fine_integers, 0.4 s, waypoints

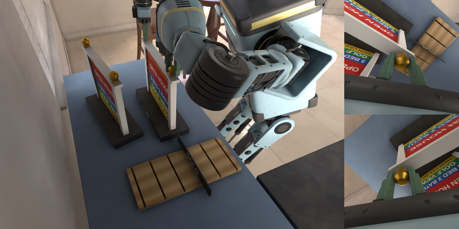R 450 -114 313, 1 1 -100, -1 100 1, 28. L 359 150 313, 0 0 -100, -63 78 0, 28. Base. Camera 407 818 761, -5 -71 -70, -100 7 0
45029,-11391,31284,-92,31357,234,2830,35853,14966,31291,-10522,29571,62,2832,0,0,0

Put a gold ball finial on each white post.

45105,-11322,31180,12152,29057,358,0,35825,15094,31085,3070,31422,240,14,-8,-9,1
